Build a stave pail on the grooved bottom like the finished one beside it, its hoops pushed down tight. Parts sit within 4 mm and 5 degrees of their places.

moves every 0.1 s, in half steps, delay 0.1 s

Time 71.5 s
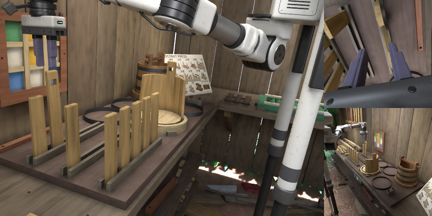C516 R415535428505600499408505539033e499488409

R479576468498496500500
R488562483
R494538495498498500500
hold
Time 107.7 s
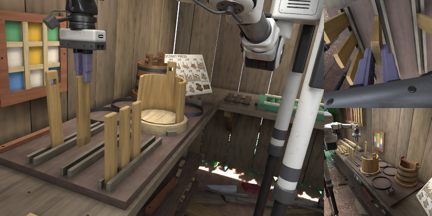C516 R448537424504600497410505544012e526479385

R571500590500520498500e508494497
R573500592500520500500
R573500592500520500500e498494504
R573502592502520498500e484520502
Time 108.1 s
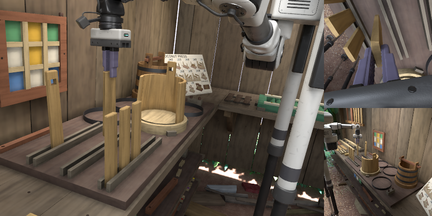C516 R463537443504600496418505556012e528477385

R571502592502520498500e473524507
R571500592500520498500e470508517
R573498592500520500500
R573500592500520500500
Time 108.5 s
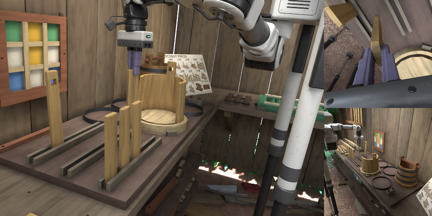C516 R478537462504600496427506568012e522479388

R573500592500520498500
R571500592500520498500e443504547
R571500592502520500500e435522552
R571500590502520500500e438510560
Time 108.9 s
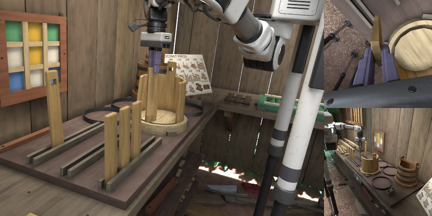C516 R492537479503600495436506577012e515477395

R566500581500518500500e447492569
R559502572500516500500e455484568
R547512557500514498500e464492557
R534522542502510498500e465518545
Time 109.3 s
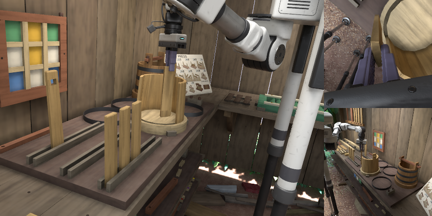C516 R507537498502600495448506585012e501476412

R518530524e467544527
R507534511500502500500e475544514
R502526502e489520507
Re498504500
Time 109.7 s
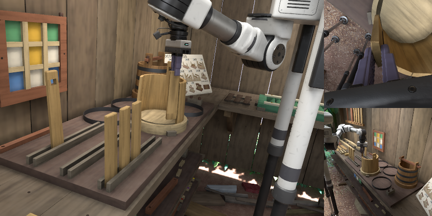C516 R510543502503600495451506587012e496483416

hold
hold
hold
R502502502
R504506502
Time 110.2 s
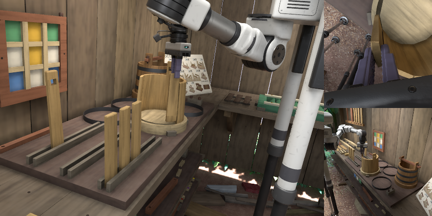C516 R511544502503600495451506587012e496483416

R504508502
R502510502
R502510502
R502510502
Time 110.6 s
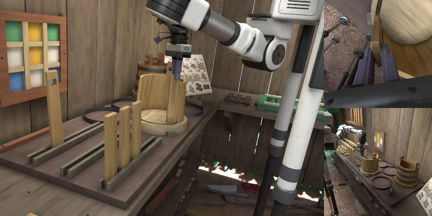C516 R511546503503600495451506587012e496484417

R502510502
R502510500
R502510500
R500510500
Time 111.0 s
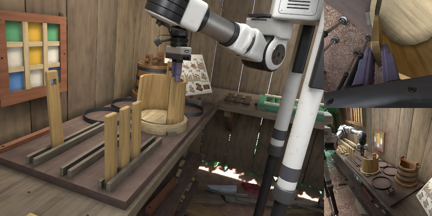C516 R512548503503600495451506587012e495485417

R500510500
R500512500
R500512500
R500510500
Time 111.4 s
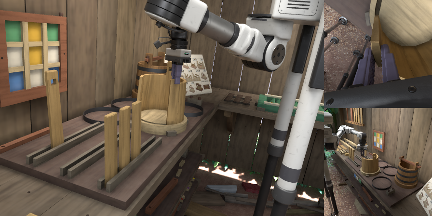C516 R512551503503600495451506587012e495485418

R502510500
R502510500
R500510500
R500510500
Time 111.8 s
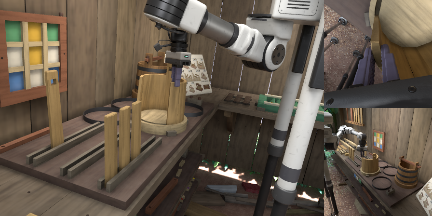C516 R512553503503600495451506587012e494486418

R500506500
hold
hold
R500500500
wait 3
R500500500500500500521
hold
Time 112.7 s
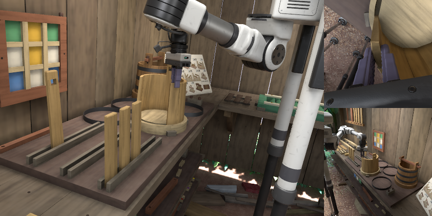C516 R512553503502600495451506587012e494486418

hold
hold
hold
hold
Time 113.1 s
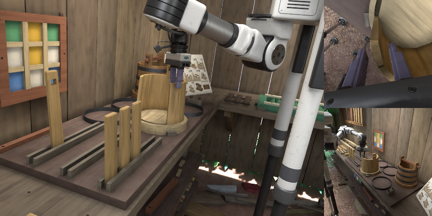C516 R512553503502600495451506587033e494486418

hold
hold
R500492500
R500472498
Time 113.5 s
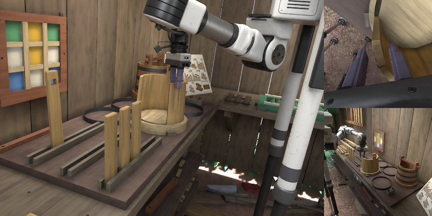C516 R512553503502600495451506587033e494486418

R497456492500496500500
R490452477500490500500
R480462456500484500500
R467478428500478498500
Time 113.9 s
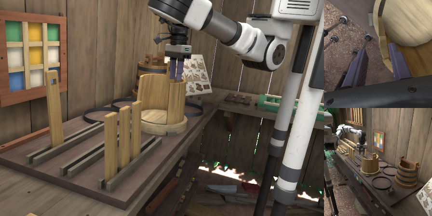C516 R510544498503600495445506584033e499482412

R457490405500476498500e566518402
R452494393500474500500e576526399
R451496389500472500500
R449496386498472500500
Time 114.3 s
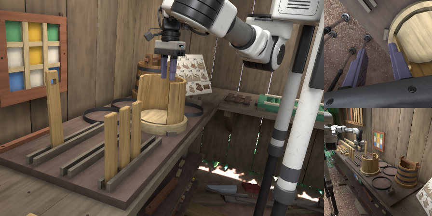C516 R500542477504600497431505572033e515487391

R449496386498472500500
R447496386498472500500
R449498388498472500500e575516451
R451498391498474500500e564518462
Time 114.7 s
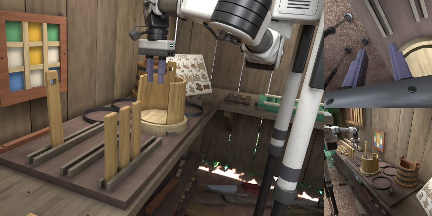C516 R489541453505600497417506556033e532490378

R454500401500476502500
R464510420500478500500
R475522445498480500500
R485534470498484500500
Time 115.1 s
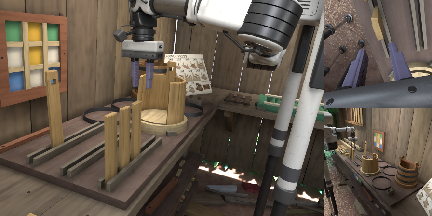C516 R482544436506600498409506542033e541493373

R493534487498490502500
R498520498
hold
hold
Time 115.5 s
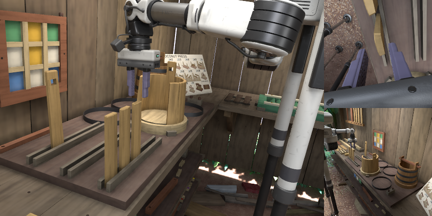C516 R481548434506600497407506537033e542495373

R500500500
R500508500
R500526500
R500540500502498502500
R500540498
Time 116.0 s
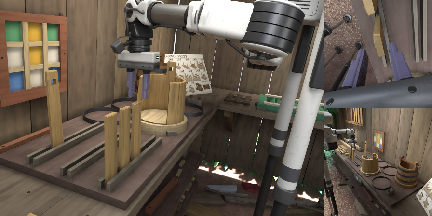C516 R481552434505600497408506538033e542497372

R500530498
R500514500
hold
R500500500500500500467
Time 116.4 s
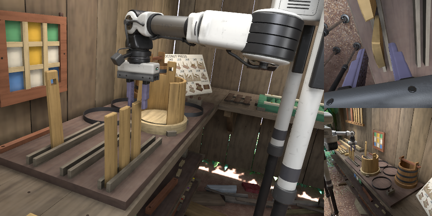C516 R481557434505600498407505537033e542499372

hold
hold
hold
hold
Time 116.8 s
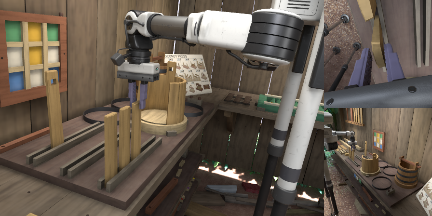C516 R481557434505600498407505537012e542499372

hold
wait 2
R500478500
R500452502
R501428508500504500500e497468506
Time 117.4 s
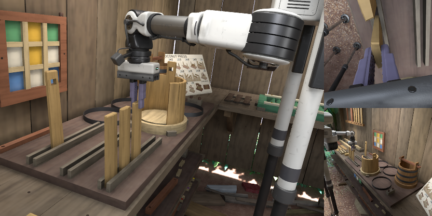C516 R481554434505600498407505537012e542496372

R506418521500510500500e489466511
R512430543500520500500e476468516
R517450566500532500500e462472522
R524474585498542498500e445484527
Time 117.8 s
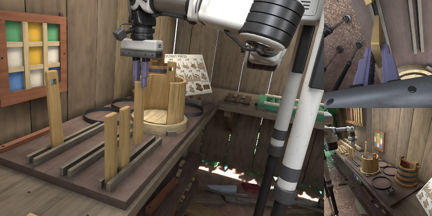C516 R482539440504600498411505546012e538490375

R528490597498548498500
R530498603500550498500
R530500603502550500500
R532500604502550500500
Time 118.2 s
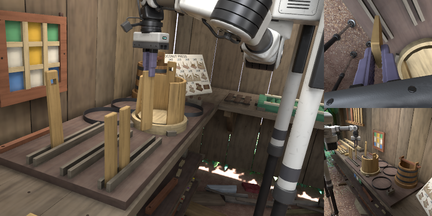C516 R488536461504600495433506574012e523487384

R534500604500552500500
R532500604500552500500e420496574
R532500600500550500500e424500579
R529500589502544500500
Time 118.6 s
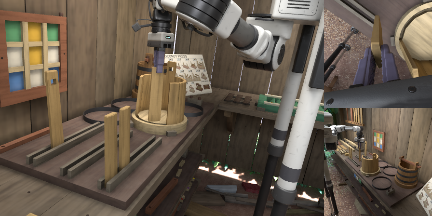C516 R495537483502600494464506593012e506486400

R524502577502538500500
R518512560500530498500
R514522544500522500500
R508532525500512500500
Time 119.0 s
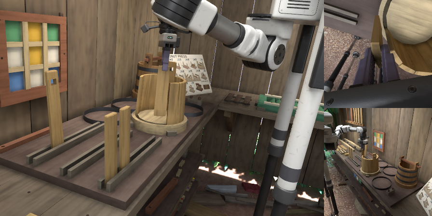C516 R500538498501600494490506599012e497486412

R503532510
R500522502
hold
hold
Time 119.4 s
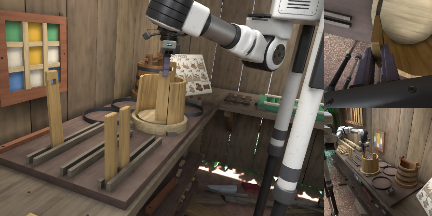C516 R500544500500600494493506600012e496488413

hold
R500500498500502500500
hold
R502504500
R502506500
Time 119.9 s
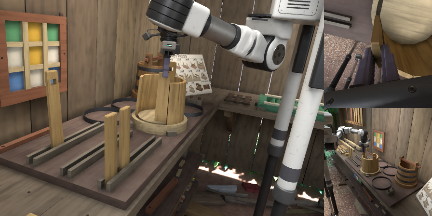C516 R501544500500600494494506600012e496488413

R504510500
R504510500
R502510500
R502510500
